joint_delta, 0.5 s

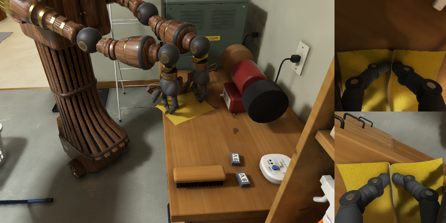R joints 61 -19 32 -9 -94 -148, 709 -20 18, 1 0 -100, -96 27 -1, 0, tips 0 -9 146, 23 90 139, 0 9 147, -23 90 139. L joints 70 -10 17 -6 -86 168, 750 127 19, 2 5 -100, 93 -37 0, 0, tips 0 11 146, 23 -89 140, 0 -7 148, -23 -87 141. Torso joints 680. Camera 1242 -628 600, -54 60 -59, 75 66 -1

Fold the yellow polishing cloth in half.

R550509471519478498499t500507498i500493504m500490497r500493504 L525509515535476488500t500490496i500507504m500512495r500505502
